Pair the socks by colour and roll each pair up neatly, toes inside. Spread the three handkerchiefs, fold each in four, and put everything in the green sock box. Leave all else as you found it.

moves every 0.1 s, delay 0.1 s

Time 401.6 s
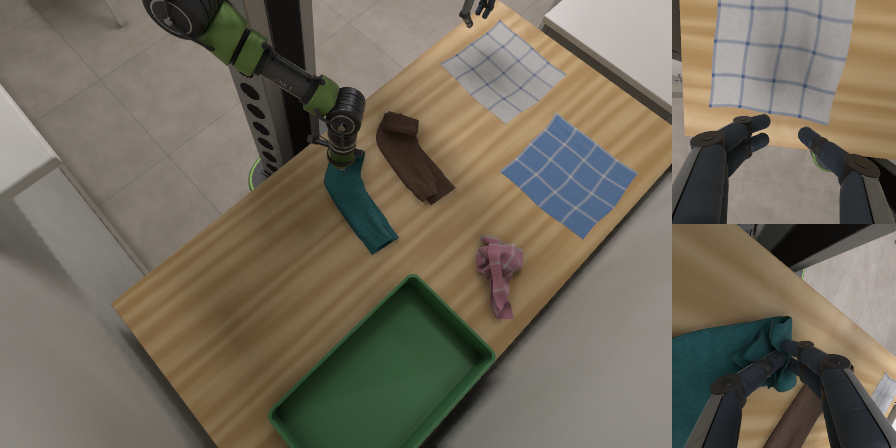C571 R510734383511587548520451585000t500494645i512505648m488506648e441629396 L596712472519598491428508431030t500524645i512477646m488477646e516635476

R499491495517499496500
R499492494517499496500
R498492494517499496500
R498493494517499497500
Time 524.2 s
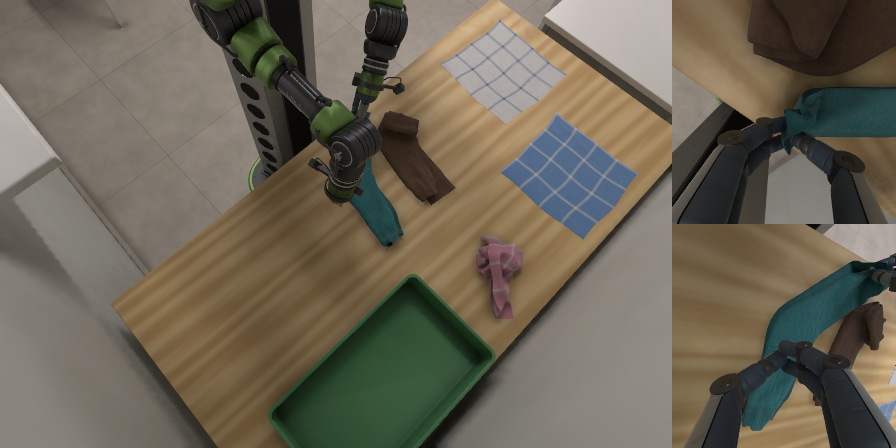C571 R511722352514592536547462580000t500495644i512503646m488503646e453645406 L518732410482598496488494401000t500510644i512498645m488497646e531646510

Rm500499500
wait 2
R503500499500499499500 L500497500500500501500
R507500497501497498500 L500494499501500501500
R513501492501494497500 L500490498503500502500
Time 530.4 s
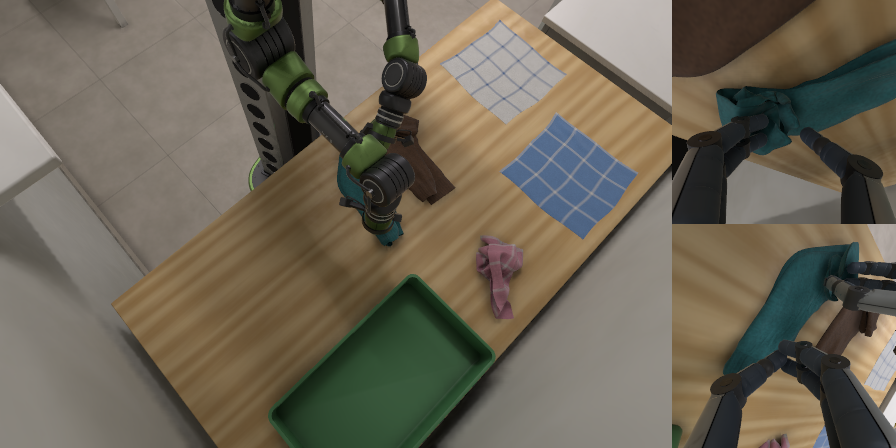C571 R529723339513589544520455587000t500495644i512503646m488503646e467650391 L519732374465593488494485401035t500527645i512475646m488475646e531651478

hold
hold
hold
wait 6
Rt500500499 L501496501t500496500i500504500m500505500
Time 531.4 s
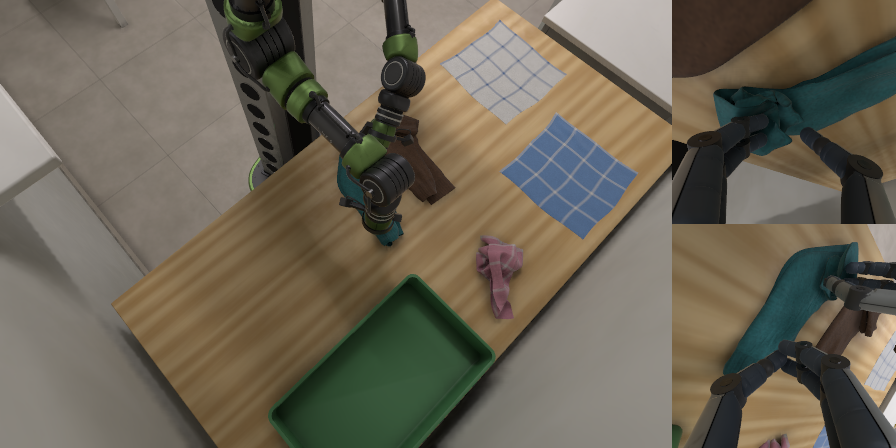C571 R529723339513589544520455587000t500495644i512503646m488503646e467650391 L518732374465593487494484401035t500527645i512475646m488475646e531651479

Rt500495500i500505500m500505500 L503492501
Rt500488501i500513500m500513500 L505489501501499502500t500496500i500504500m500505500
Rt500485502i500517501m500514501 L508488501501499504500t500496500i500504500m500505500
Rt500489501m500513501 L512489501503498509500t500496500i500504500m500505500
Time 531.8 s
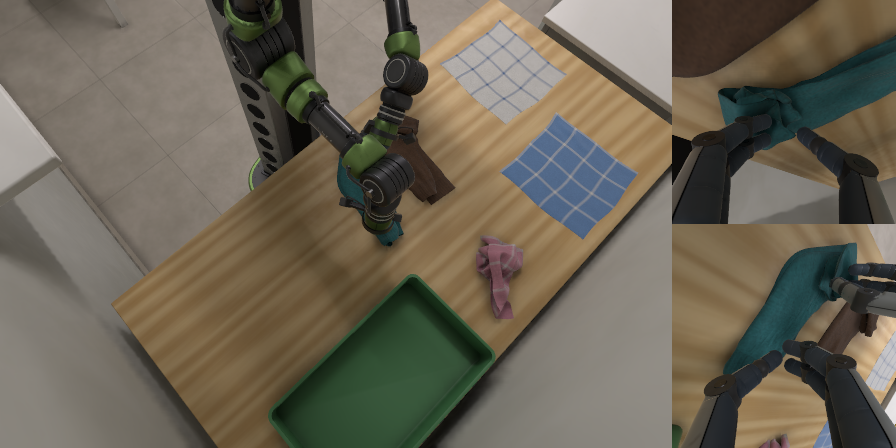C571 R529723339513589544520455587006t500487645i512510646m488510646e467650391 L520730374464592487495484401026t500522645i512479646m488480646e530651479

L517491501505497512500t500496500i500504500m500505500
L521493501506496515500t500496500i500504500m500505500
L523494502506496516500t500496500i500504500m500505500
L525495503506496516500t500496500i500504500m500505500
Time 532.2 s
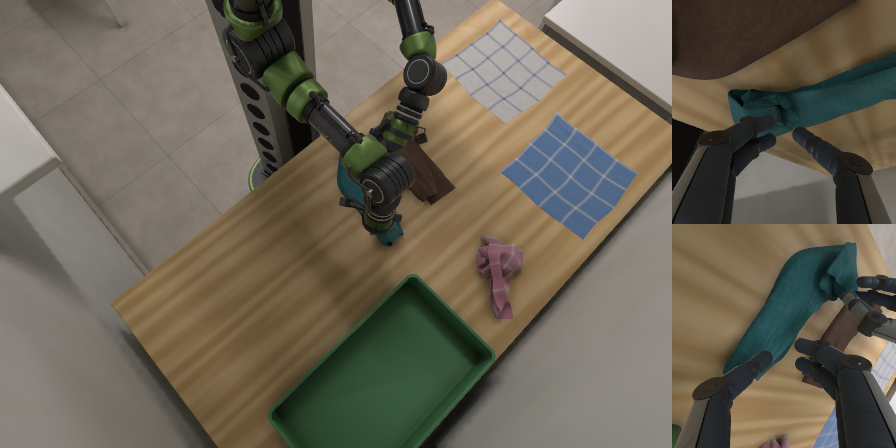C571 R529723339513589544520455587024t500479645i512520647m488520647e467650391 L526726375449586491501490400015t500517645i512484646m488486647e532651475

R499499502 L525497504506496516500t500496500i500504500m500504500
R499498507498499500500 L524499505505496515500t500496500i500504500
R499497513496498501500 L522502506504497515500t500501500i500499500m500501500
R499496521492497501500 L520504506502498514500t500492497i500506498m500507497
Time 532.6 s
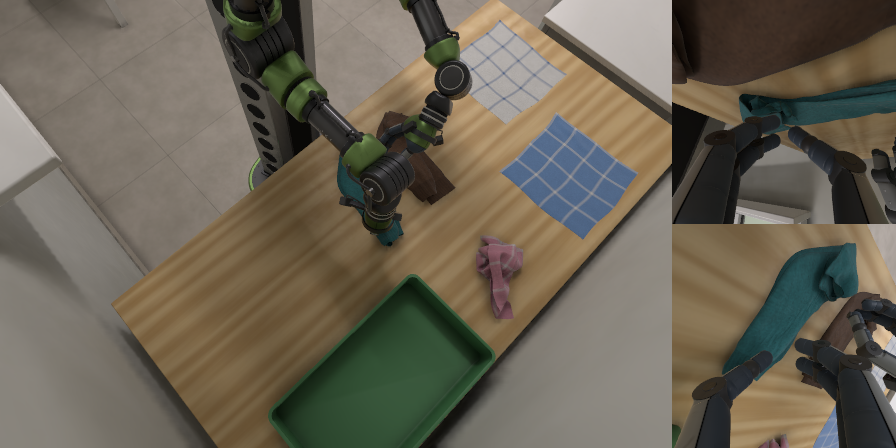C571 R529723340512589543520455587024t500479645i512520647m488520647e467650392 L533726376436577493506497400007t500513645i512488646m488490647e534651470

R499495527490496502500 L518506506501498513500t500498500i500502500m500501500
R498494532488495502500 L515507506501498511500t500495499i500504499m500504499
R497494535487495503500 L511507505501499508500t500490496i500508497m500508497
R496495536486495503500 L507505503t500500501i500500501m500499500
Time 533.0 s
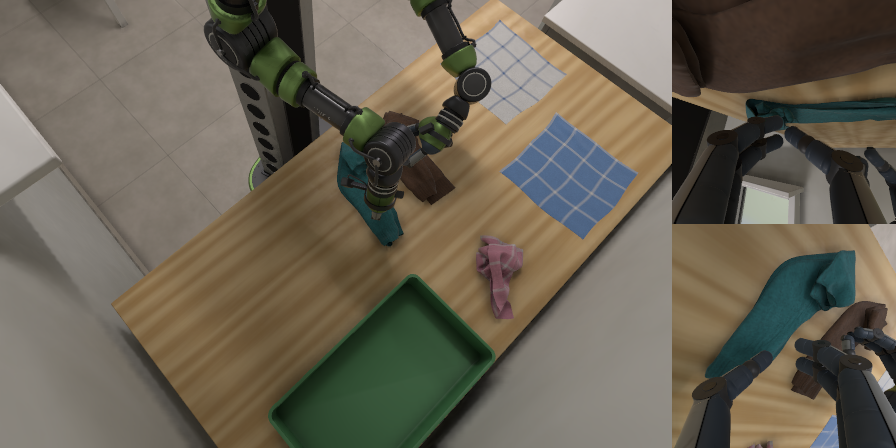C571 R529722348508594532516467593024t500479645i512520647m488520647e459649395 L539728377425566493509500400000t500508644i512491645m488493645e539650464

R495497537486495503500 L503502502500500502500t500505503m500495502
R493498536486494503500 Lt500506503
R492499536487495502500
R490500537488495501500
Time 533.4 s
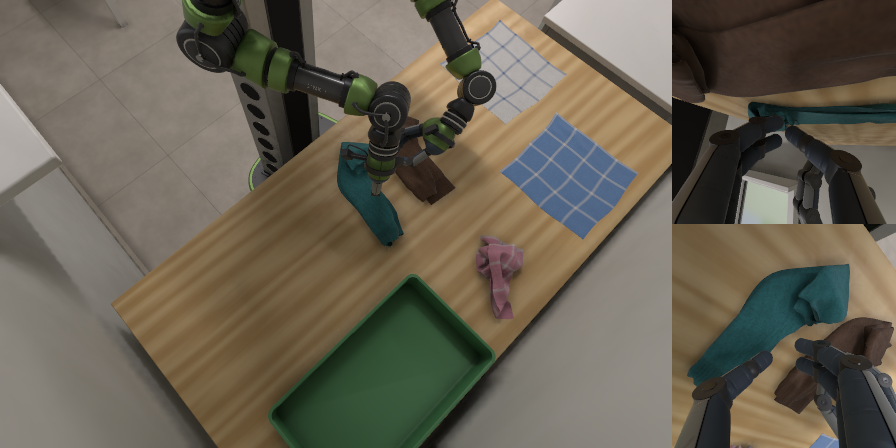C571 R527721360502599516511484598024t500479645i512520647m488520647e447646392 L541729378423564493509500400002t500510646i512491646m488491646e542649462

R490501539489496500500
R488502540489496500500
R487504540489496501500
R486505538489496501500
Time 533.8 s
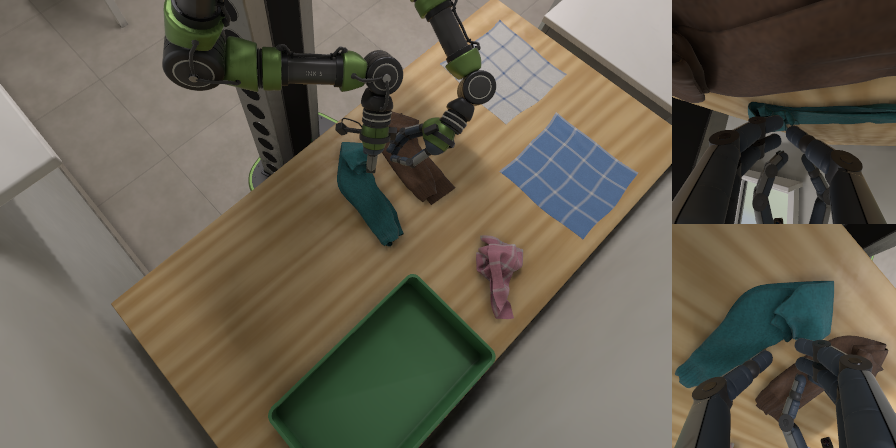C571 R523721374501600500506500600024t500479645i512520647m488520647e441645377 L541729378423564493509500400003t500511646i512491646m488490647e542649462

R486506536489496501500
R487507532490496500500
R489509528490497500500
R492513523492498501500
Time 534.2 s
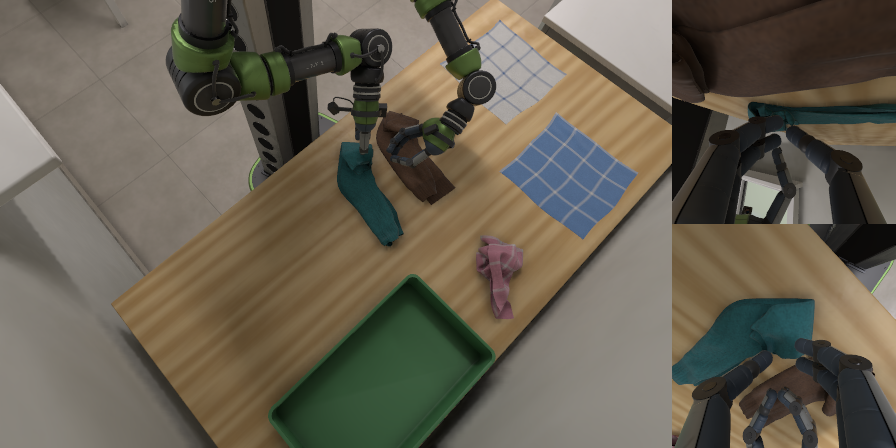C571 R519724385501599487501513599024t500479645i512520647m488520647e448646367 L541729378423564493509500400003t500511646i512491646m488490647e542649462

R494517517493499501500
R496519512496499501500
R497518507497500500500
R498512504499500500500
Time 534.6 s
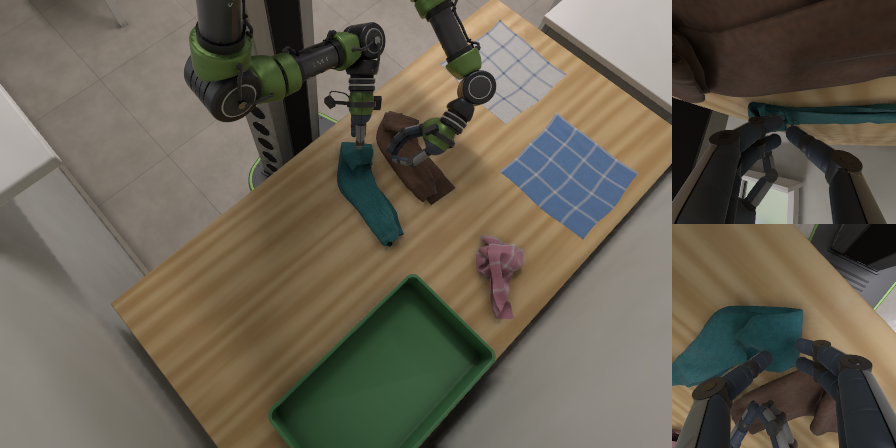C571 R518730389501598480500520598024t500479645i512520647m488520647e455647367 L541729378423564493509500400003t500511646i512491646m488490647e542649462

R499506502
hold
hold
R499500501
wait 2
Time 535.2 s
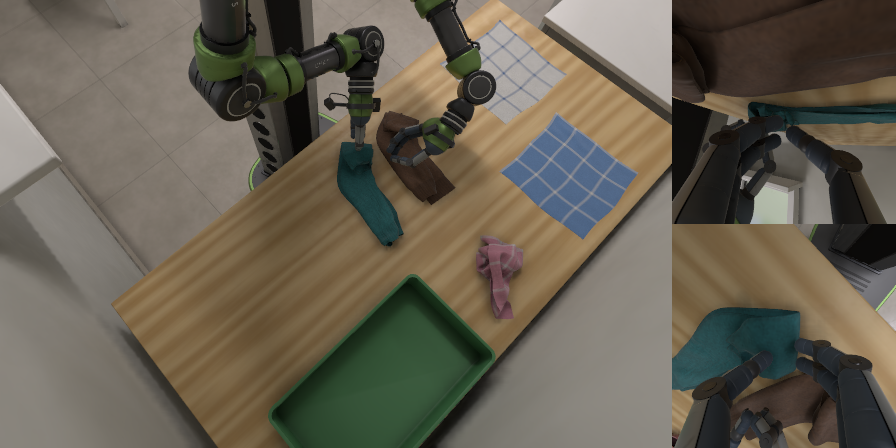C571 R517732390501598480500520598024t500479645i512520647m488520647e456648367 L541729378423564493509500400003t500511646i512491646m488490647e542649462

R498501502500501500500
R497502503500502501500
R496504504499503501500
R497505503499503501500
R498506503499503500500
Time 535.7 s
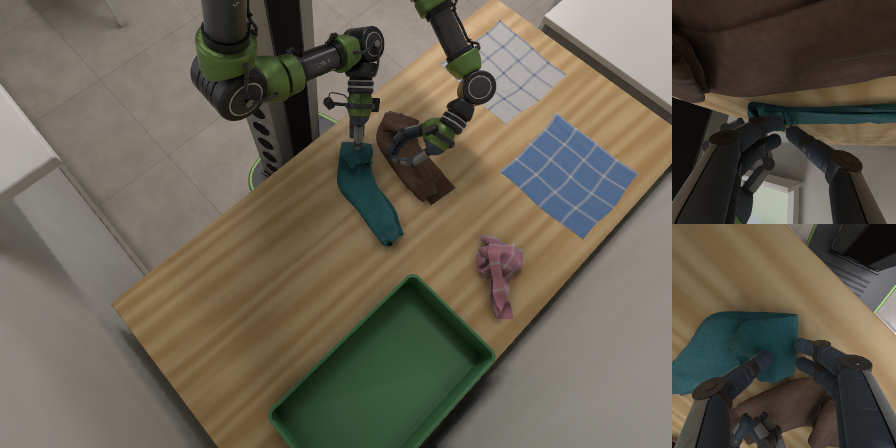C571 R517733390499598479502521598024t500479645i512520647m488520647e457648368 L541729378423564493509500400003t500511646i512491646m488490647e542649462

R498508501500502500500
R498509501
R499509500501501500500
R499506500502500500500
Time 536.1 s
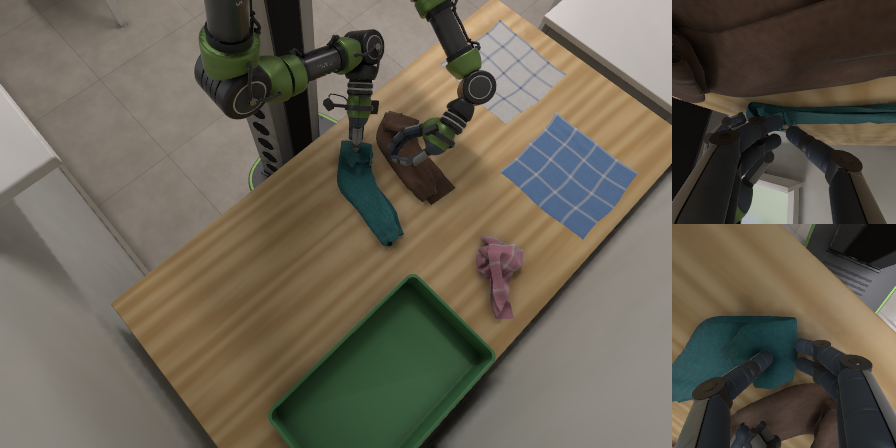C571 R516736391499598479504521598024t500479645i512520647m488520647e458648369 L541729378423564493509500400003t500511646i512491646m488490647e542649462

R500504498504500500500
R499501496507500499500
R499500494510500499500
R499499492512500499500
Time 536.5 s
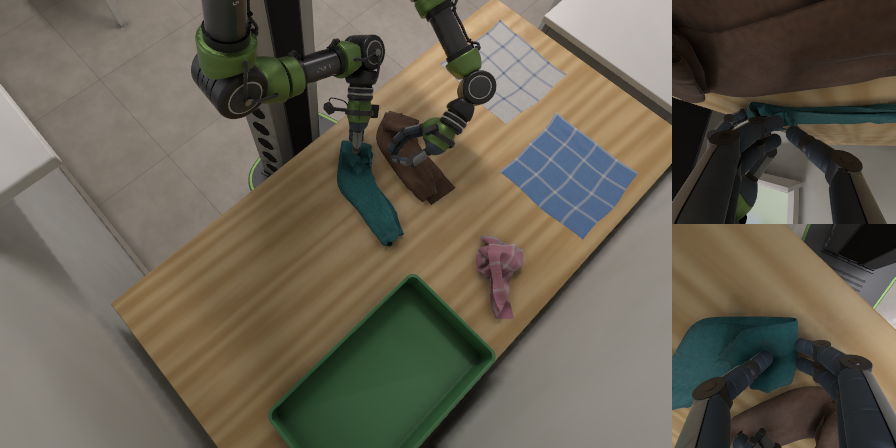C571 R516737390499599486505514599024t500479645i512520647m488520647e455648368 L541729378423564493509500400003t500511646i512491646m488490647e542649462

R499498493512500499500
R499498493512500499500
R499498494512500500500
R499499495511500500500
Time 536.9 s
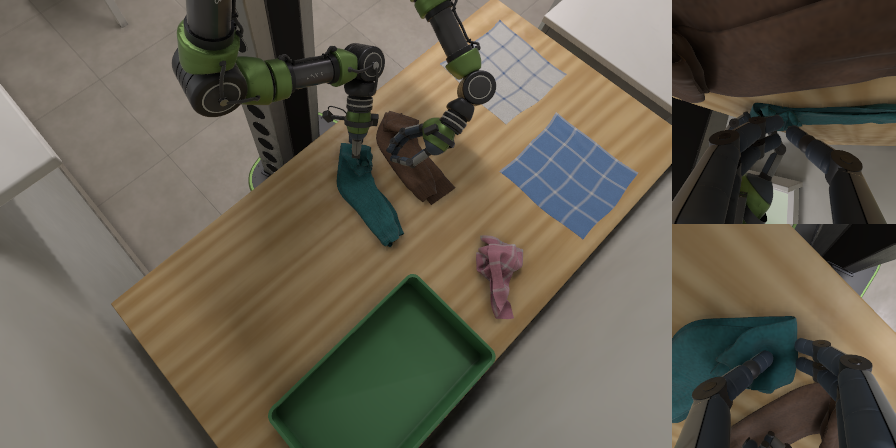C571 R516736387500600501505499600024t500479645i512520647m488520647e447646369 L541729378423564493509500400003t500511646i512491646m488490647e542649462

R499499496510500499500
R499499497508500499500t500499501
R499499498
hold
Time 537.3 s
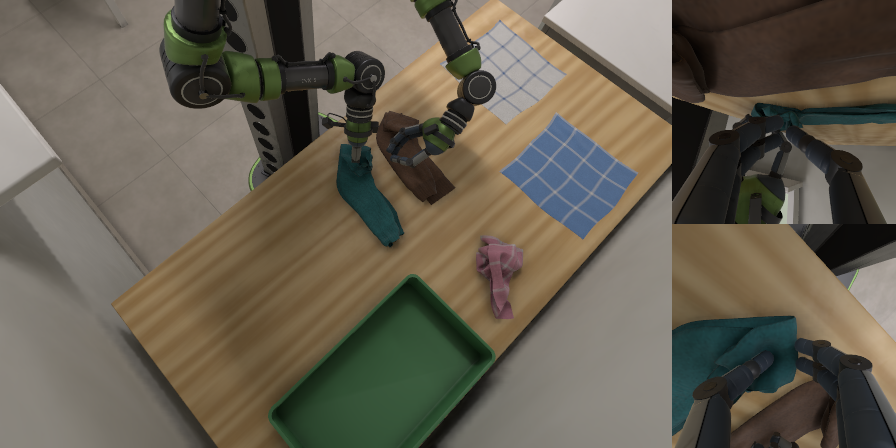C571 R516736386500599511505489599023t500480645i512520647m488520647e442644372 L541729378423564493509500400003t500511646i512491646m488490647e542649462

R499500500501500500500
hold
Rt500498501
hold
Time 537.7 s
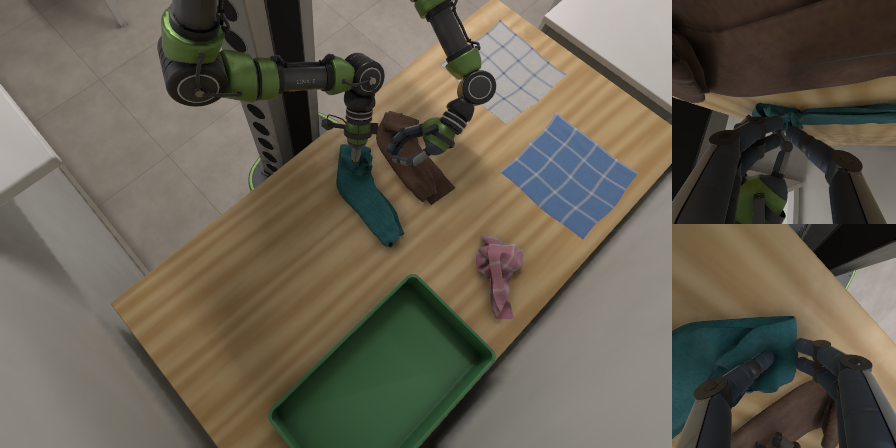C571 R516736386500599512505488599023t500480646i512520647m488520647e441644372 L541729378423564493509500400003t500511646i512491646m488490647e542649462

Rt500504500i500495500m500495500
Rt500506500i500494500
R499500500t500506500i500494500m500494500
R499500499t500505500i500494500m500494500
R499500498500500499500t500505498i500495498m500496498
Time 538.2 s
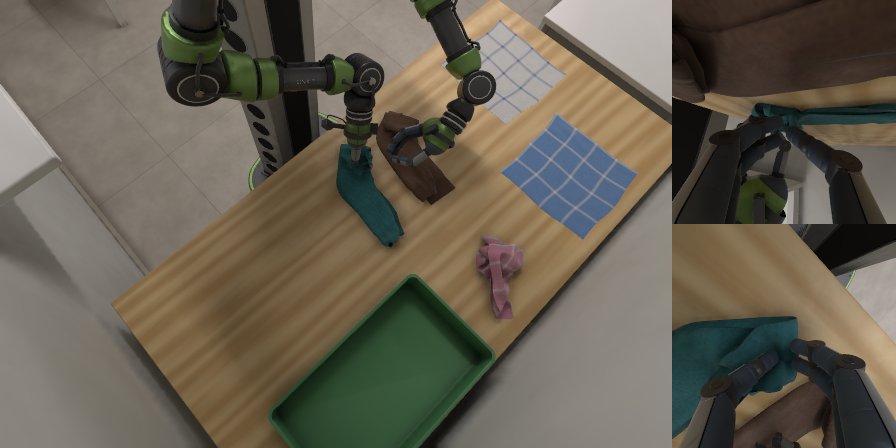C571 R516736386500599512505488599012t500486646i512515647m488515647e441644372 L541729378423564493509500400003t500511646i512491646m488490647e542649462

R499501497t500514494i500488496m500489496
R499501497t500519491i500485494m500485494
R499500497t500513494i500489496m500490496
R499500497t500506497i500493497m500496498
